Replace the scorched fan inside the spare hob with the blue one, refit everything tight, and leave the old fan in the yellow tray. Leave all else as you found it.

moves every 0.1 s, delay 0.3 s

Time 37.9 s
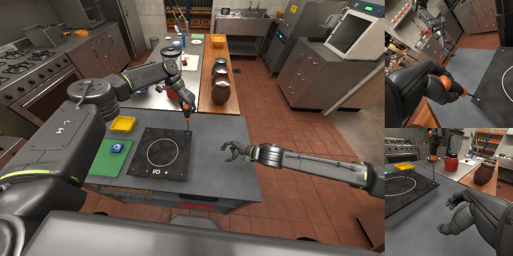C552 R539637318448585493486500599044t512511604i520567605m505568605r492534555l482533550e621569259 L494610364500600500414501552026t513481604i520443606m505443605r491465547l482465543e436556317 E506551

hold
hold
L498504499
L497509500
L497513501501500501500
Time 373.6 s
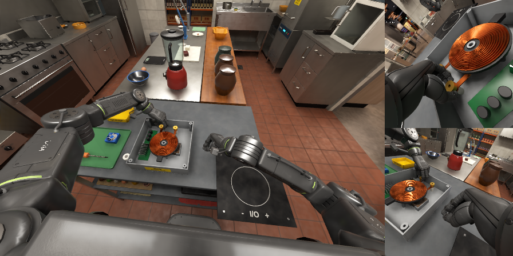C552 R515619316456590498495500600000t513536602i520542605m504541605r492535551l482534546e601602262 L457641365500600500403500523021t513477604i520444605m505444605r492466555l482468550e414571307 E506552

L500499499500482500500r500500498l501500498
L500499499500471500500r500500498l500500498e476492488
L500499499500462500500r500500498l500500498
L500499498500454500500
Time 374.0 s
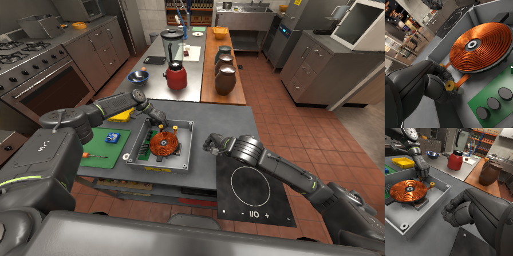C552 R515619316456590498495500600000t513536602i520542605m504541605r492535551l482534546e601602262 L457641365500600500402500519017t513476604i520446605m505445605r492466552l483467547e413571306 E506551

L500499498500450500500r499500498l500500498
L500499499500451499500e482473492
L501499499501455499500r500500498l500499499
L500500499501459499500e502464507
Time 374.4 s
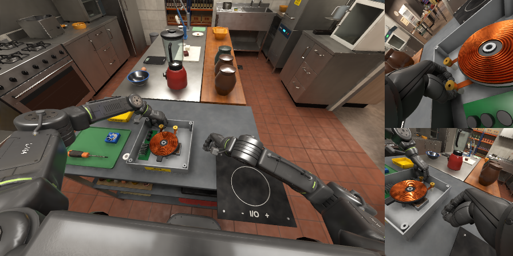C552 R515618316456590498495500600000t513536602i520542605m504541605r492535551l482534546e601602262 L457641365499600500403499477016t513475604i521446605m504446605r492466550l483467545e405568302 E506552

L501500498500463499500e502475504
L501500498500465498500e497498498
L501500498500464499500t501481493i497511496m501509496r500499499l500499499
L500500499501457499500
